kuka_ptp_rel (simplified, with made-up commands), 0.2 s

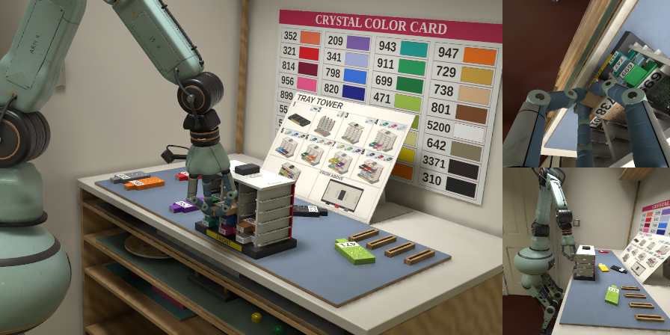R joints 44 9 126 21 34 -61, 291 -255 95, 15 0 -99, 99 2 15, 14, tips 0 -10 141, 17 5 145, -17 5 144. Torso joints 272. Base. Camera -471 -1240 527, 64 73 -26, 76 -65 5

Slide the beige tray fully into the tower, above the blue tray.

PTP_REL {A1 -0.31, A2 0.26, A3 -0.38, A4 -0.15, A5 0.05, A6 0.45}
GRIP(0.0)
SET_thumb({thumb_x 0.0, thumb_y -4.0, thumb_z 2.0})
SET_index({index_x 20.4, index_y 3.7, index_z 12.5})
SET_middle({middle_x -19.5, middle_y 5.0, middle_z 12.5})
